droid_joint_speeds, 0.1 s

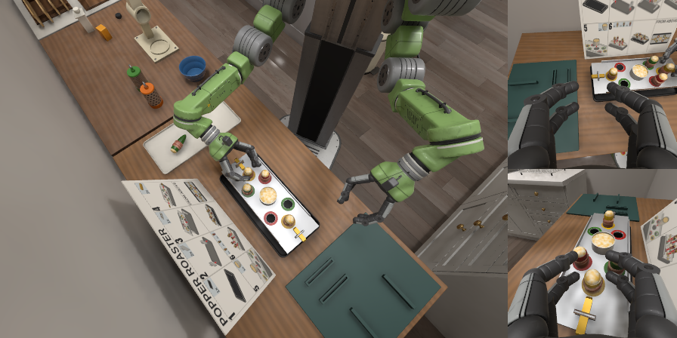R joints 11 -14 73 33 98 -115 39, 536 -66 965, 13 86 -50, 99 -15 0, 41, tips 18 -29 147, 18 28 146, -18 29 146, -18 -29 146. L joints 23 -37 88 70 70 -110 82, 542 236 1070, 61 -36 -71, -50 -86 0, 41, tips 18 29 146, 18 -28 146, -18 -29 146, -18 29 147. Torso joints 746. Base. Camera 769 95 1674, -32 -20 -93, -46 89 -3

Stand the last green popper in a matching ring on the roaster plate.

[0.01, -0.09, 0.18, 0.04, 0.01, -0.07, 0.19, 0.67, 0.000, 0.000, 0.000, 0.000, 0.000, 0.000, 0.000, 0.000, 0.000, 0.000, 0.000, 0.000, 0.00, 0.00, 0.00, 0.00, 0.00, 0.00, 0.00, 0.68, 0.000, 0.000, 0.000, 0.000, 0.000, 0.000, 0.000, 0.000, 0.000, 0.000, 0.000, 0.000, 0.001, 0.000, 0.000, 0.00]
